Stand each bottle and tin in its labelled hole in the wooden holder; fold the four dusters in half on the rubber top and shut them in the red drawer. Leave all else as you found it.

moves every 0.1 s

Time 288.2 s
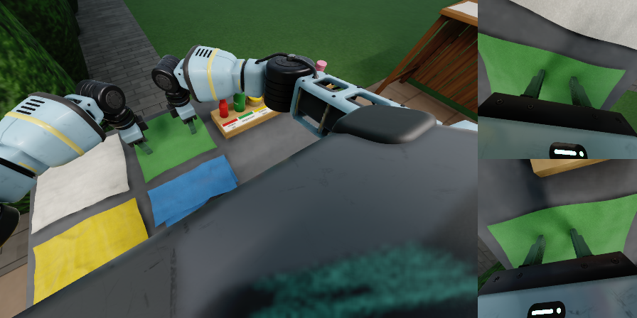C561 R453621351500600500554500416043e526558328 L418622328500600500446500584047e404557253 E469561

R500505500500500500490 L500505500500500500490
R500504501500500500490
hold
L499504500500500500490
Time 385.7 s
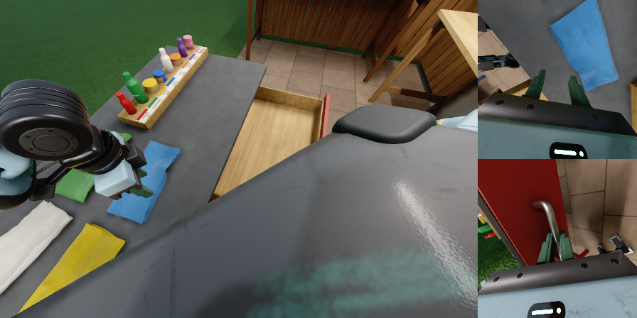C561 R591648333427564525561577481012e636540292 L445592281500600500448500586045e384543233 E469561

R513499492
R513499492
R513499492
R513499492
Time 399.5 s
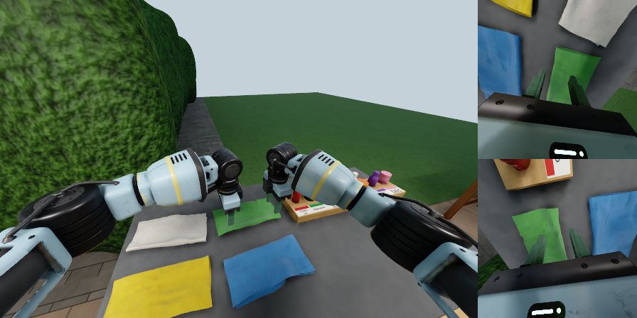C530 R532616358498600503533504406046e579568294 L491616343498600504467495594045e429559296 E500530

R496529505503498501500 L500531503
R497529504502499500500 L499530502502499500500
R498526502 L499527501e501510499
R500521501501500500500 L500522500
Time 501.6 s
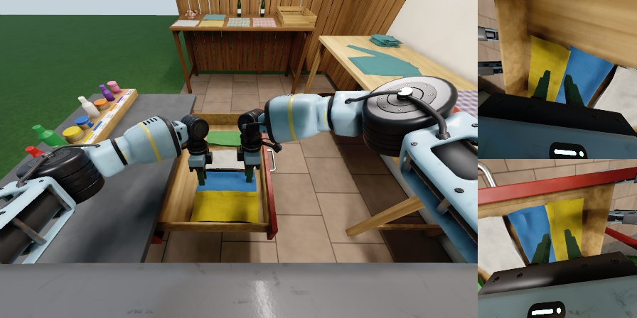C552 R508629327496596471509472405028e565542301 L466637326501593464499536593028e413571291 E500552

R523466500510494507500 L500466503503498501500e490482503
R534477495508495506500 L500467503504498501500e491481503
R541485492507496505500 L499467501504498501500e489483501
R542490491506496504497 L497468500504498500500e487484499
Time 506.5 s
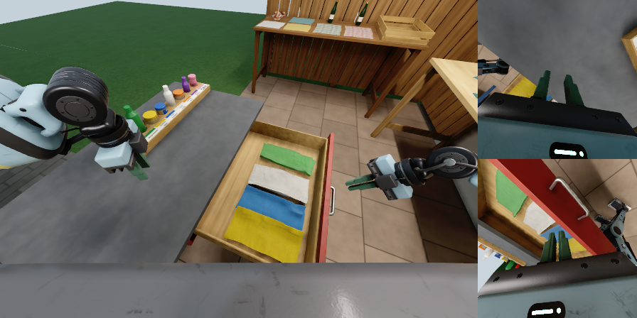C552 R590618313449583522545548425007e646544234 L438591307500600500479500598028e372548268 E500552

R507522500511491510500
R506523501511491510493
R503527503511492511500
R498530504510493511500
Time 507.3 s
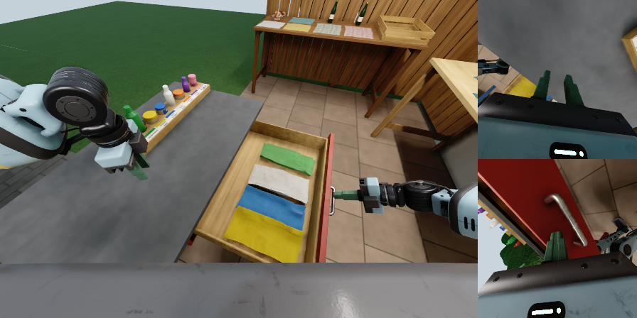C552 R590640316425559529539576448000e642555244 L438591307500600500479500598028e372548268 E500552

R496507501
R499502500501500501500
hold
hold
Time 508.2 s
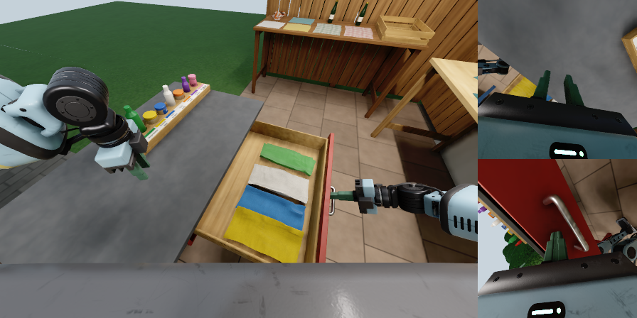C552 R587642316424557530537577448000e641557246 L438591307500600500479500598028e372548268 E500552

R492500504500500499500
R489501505
R483501507e496500511
R477501509
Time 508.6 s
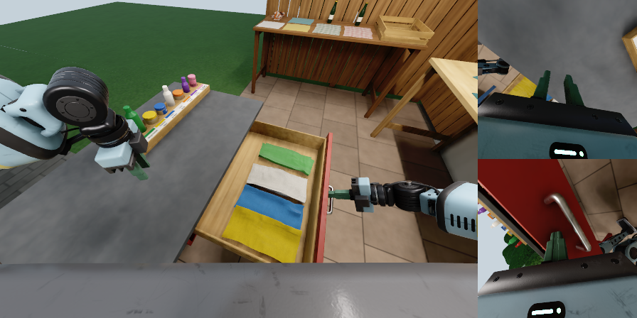C552 R584642318424558530538577448000e640556248 L438591307500600500479500598028e372548268 E500552

R474501510
R471501511
R468501512
R465501514
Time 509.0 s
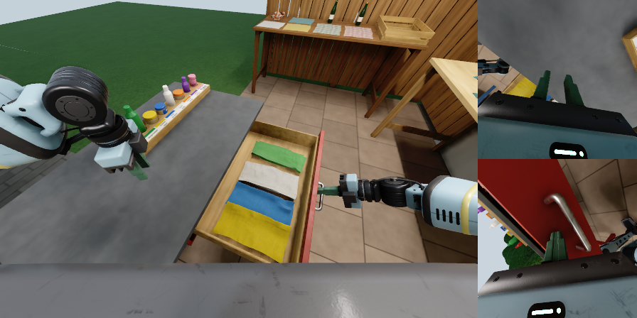C552 R576642321424558530538577448000e638557253 L438591307500600500479500598028e372548268 E500552

R462501515
R461501515
R461501515
R462501514
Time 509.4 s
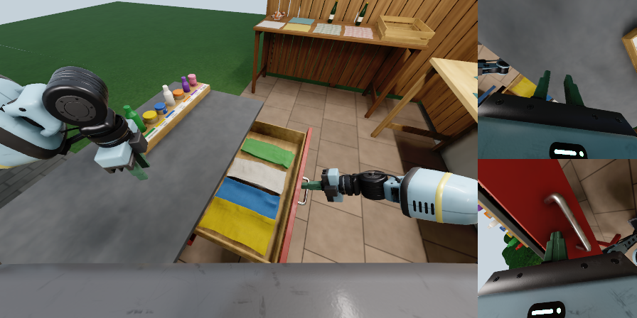C552 R563642327424558531538577448000e633559261 L438591307500600500479500598028e372548268 E500552

R462502514
R461502514
R461502514
R461502514
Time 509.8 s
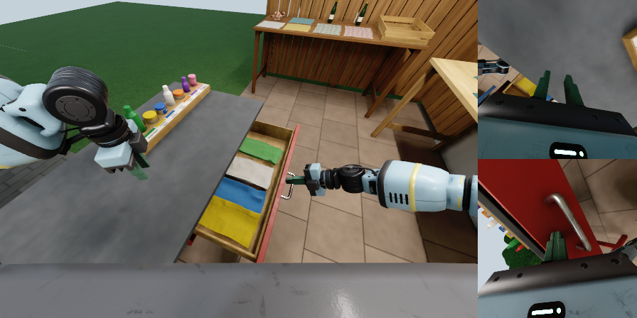C552 R547641333424557531537577448000e626561270 L438591307500600500479500598028e372548268 E500552

R461502514
R461502514
R462502513
R461503513
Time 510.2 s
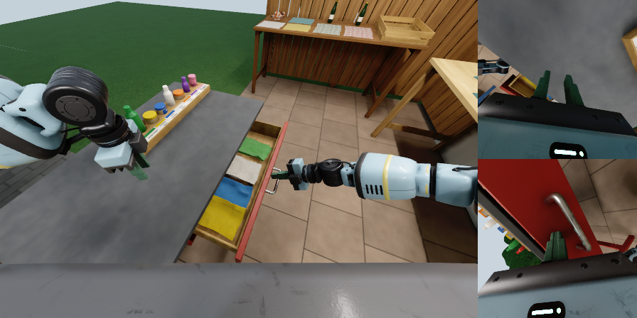C552 R533641339424557531537577448000e618563278 L438591307500600500479500598028e372548268 E500552

R461503513
R461503513
R461503513
R461503513
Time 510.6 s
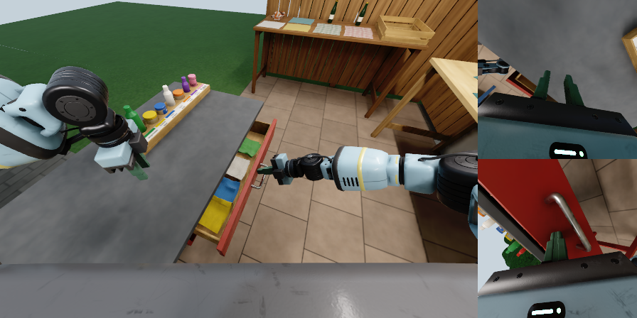C552 R521641344424557531537577448000e607564286 L438591307500600500479500598028e372548268 E500552

R462503513
R465503511
R469503510
R473503508
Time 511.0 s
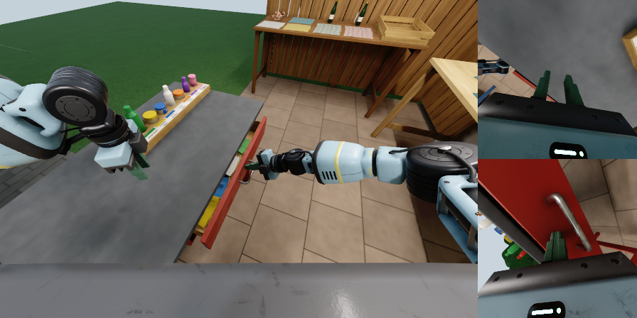C552 R507641350424557531537577448000e596565291 L438591307500600500479500598028e372548268 E500552

R476504506
R480504505
R483504504
R487504502
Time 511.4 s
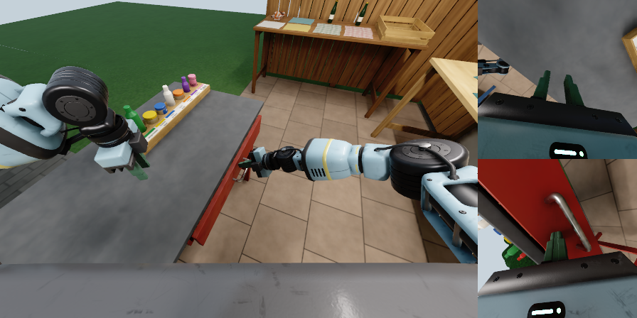C552 R501641352424557531537577448000e590566294 L438591307500600500479500598028e372548268 E500552

hold
hold
R494504499499499499500
hold
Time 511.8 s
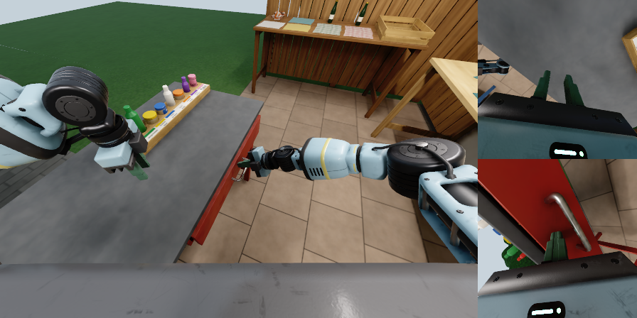C552 R500641352424557531537577448000e589565294 L438591307500600500479500598028e372548268 E500552

hold
R493504499
R492503500
R490503501
R488503501
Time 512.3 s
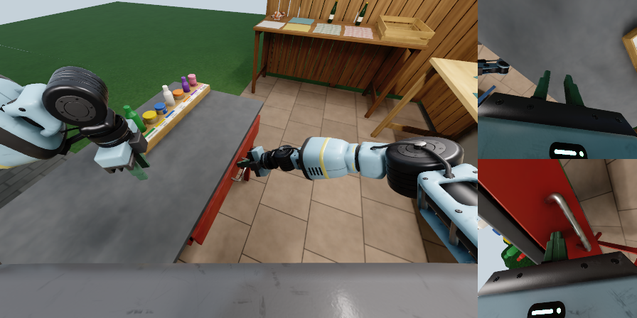C552 R499641353424557530537577448000e589565294 L438591307500600500479500598028e372548268 E500552

R488503501
R489502501
R489502501
R488502501
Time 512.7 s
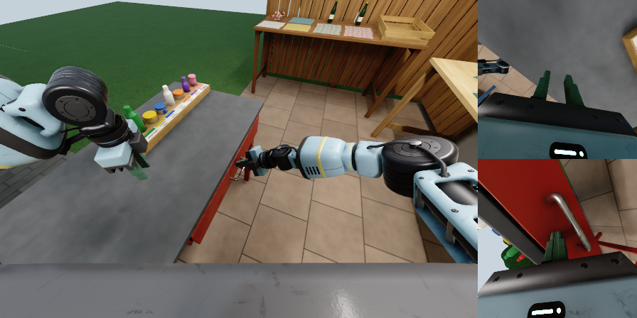C552 R498641353424557530537577448000e587565295 L438591307500600500479500598028e372548268 E500552

R488502501
R488502501
R488502501
R488502501
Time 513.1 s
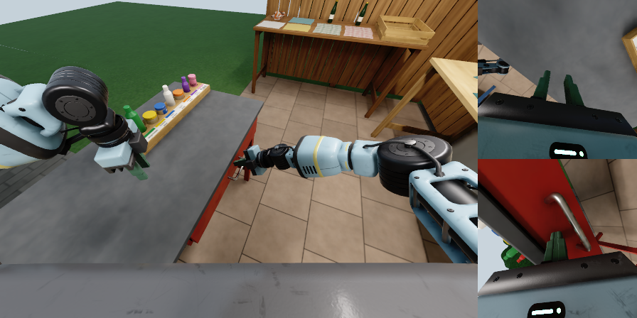C552 R496641354424558530537577448000e585565295 L438591307500600500479500598028e372548268 E500552

R488502501
R488502501
R488502501
R486502502
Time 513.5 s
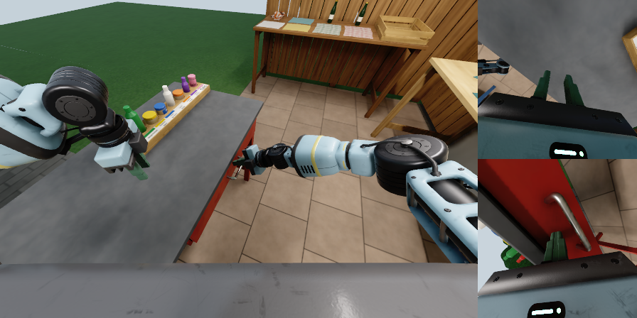C552 R495641354424558530537577448000e583565296 L438591307500600500479500598028e371548268 E500552

R485502503
R499501501500500500500
hold
hold
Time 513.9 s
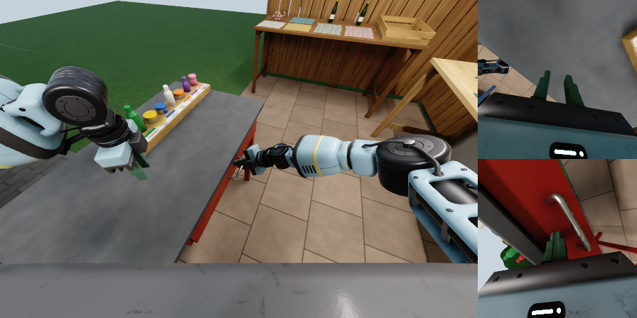C552 R496641354424558530538577448000e585565295 L438591307500600500479500598028e372548268 E500552

hold
hold
hold
R502497499 L501500499500500500505
R508493497 L504499498500500500516
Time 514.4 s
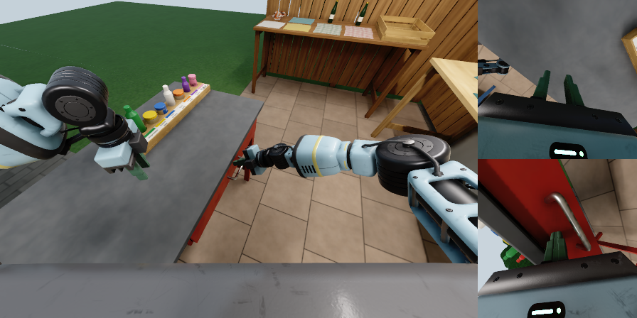C552 R496641354424558530538577448000e585565295 L438591307500600500479500598033e372548268 E500552

R516489494 L507498496
R521485491500500500510 L509498495500500500513
R524482490500500500507 L510498494
R526481488500500500524 L511498494500500500513
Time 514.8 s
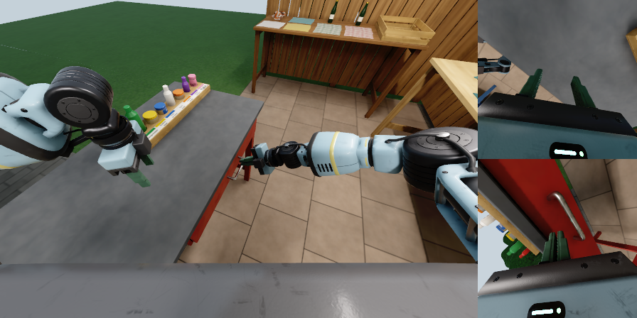C552 R504634351424558531537577448004e595558294 L442590305500600500479500598057e373548270 E500552

R526483485 L511497494
R526485483500500500540 L511497494500500500514
R526486481500500500530 L511497494
R526488479499500500540 L511498493500500500514
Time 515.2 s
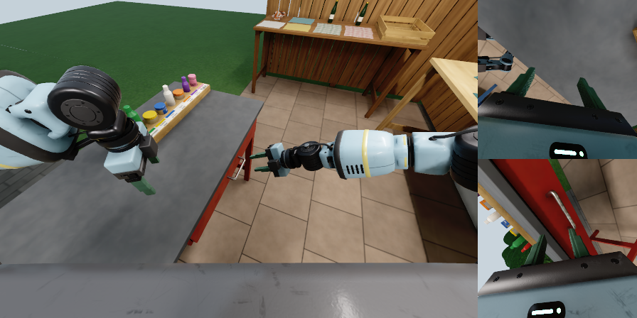C552 R516627343424558531537577448052e608551288 L447589302500600501479500598084e376548273 E500552

R525488479499499500530 L511498493
R525488479500499500535 L510497494500500500509
R521490482 L509497495
R517492485500500501516 L508499495499500500504
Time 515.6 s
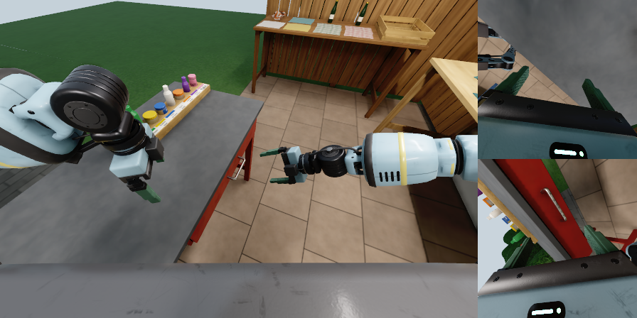C552 R527622334424558531538577448101e619545281 L451588300500600501479499598106e379548276 E500552

R513494489 L506499496
R509496492 L504499498
R504498496
R502500499 L501500500
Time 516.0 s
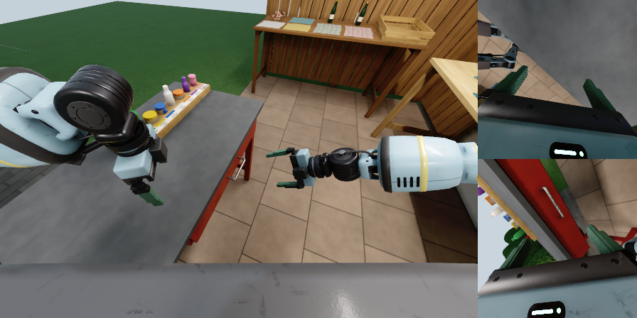C552 R531620331424557531537577448110e623544276 L453587298500600500479500598110e380548277 E500552

hold
hold
hold
hold
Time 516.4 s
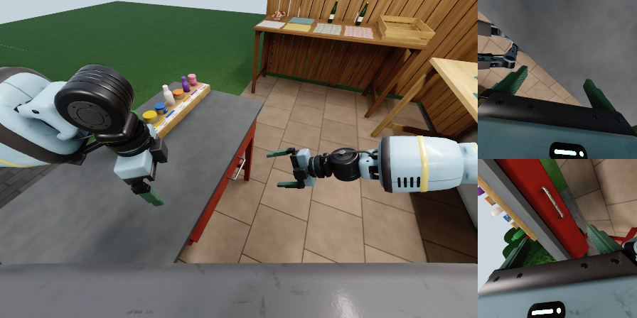C552 R531620331424557530537577448110e623544276 L453587298500600500479500598110e380548277 E500552

hold
hold
hold
hold
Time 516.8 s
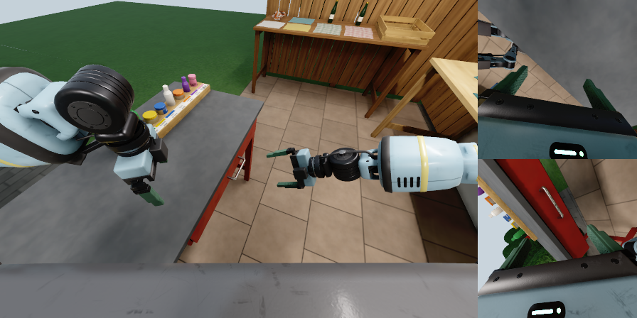C552 R531620331424557530537577448110e623544276 L453587298500600500479500598110e380548277 E500552

done
